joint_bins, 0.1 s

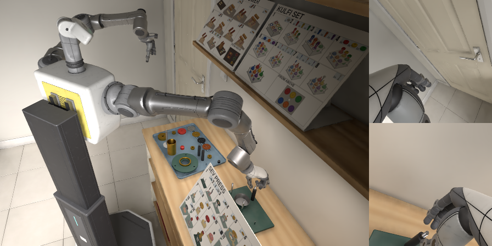R joints 29 103 -86 96 -153 30 -59, 319 -749 122, 1 -3 -100, 51 -86 4, 26, tips 15 30 134, 26 72 136, 7 71 136, -10 43 71. L joints 97 47 -71 92 -112 93 -97, 662 81 488, 0 0 -100, -94 -35 0, 104, tips 9 10 133, 25 -112 135, 6 -113 135, -11 -113 131. Torso joints 925. Base. Camera -555 -843 1083, 70 40 -59, 49 -87 1

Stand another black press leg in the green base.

132 133 131 139 135 138 123 65 128 128 128 128 128 128 128 128 128 128 128 128 128 128 128 128 128 128 128 255 128 128 128 128 128 128 128 128 128 128 128 128 128 128 128 128
